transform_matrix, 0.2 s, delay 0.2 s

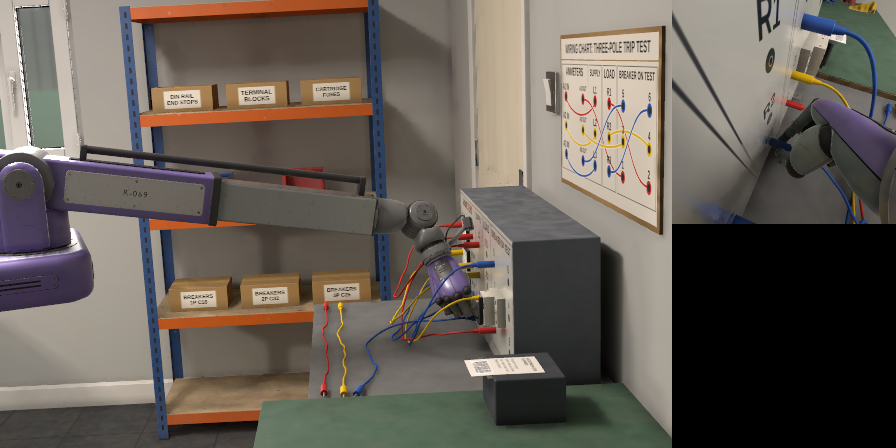R 874 -219 863, 48 -1 -88, -34 -92 -18, 0, tips 11 39 120, 16 60 122, 7 32 70, -8 28 64, -17 31 56. Base. Camera 26 -1797 1391, 33 93 -18, 94 -34 -5
matrix: 0.808 -0.338 0.483 0.874 -0.381 -0.925 -0.009 -0.219 0.449 -0.177 -0.876 0.863; gripper: 0.000; thumb: 0.011 0.039 0.120; index: 0.016 0.060 0.122; middle: 0.007 0.032 0.070; ring: -0.008 0.028 0.064; little: -0.017 0.031 0.056
base: 0.000 0.000 0.000

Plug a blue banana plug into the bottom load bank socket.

matrix: 0.808 -0.331 0.487 0.882 -0.376 -0.927 -0.007 -0.220 0.453 -0.177 -0.873 0.865; thumb: 0.019 0.066 0.106; index: 0.022 0.029 0.109; middle: 0.007 0.032 0.071; little: -0.016 0.031 0.056
